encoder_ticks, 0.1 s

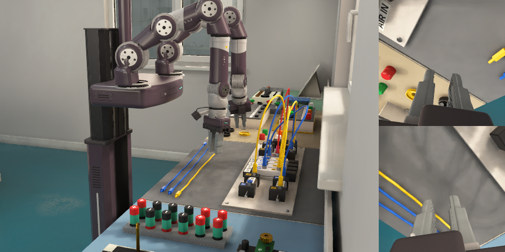R joints -12 51 5 124 -47 2 2, 357 -132 123, -3 -4 -100, 84 -54 0, 21. L joints 10 39 32 107 -96 20 19, 362 317 118, 0 34 -94, -91 -38 -14, 21. Torso joints 832. Base. Camera 715 -1543 559, -30 92 -23, 95 31 0
1909,2623,2107,3463,1509,2076,2071,21,2159,2487,2417,3267,960,2272,2269,21,832,0,0,2048

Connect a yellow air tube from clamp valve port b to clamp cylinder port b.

1947,2638,2122,3455,1392,2155,2077,21,2106,2487,2443,3286,952,2309,2292,21,832,0,0,2048
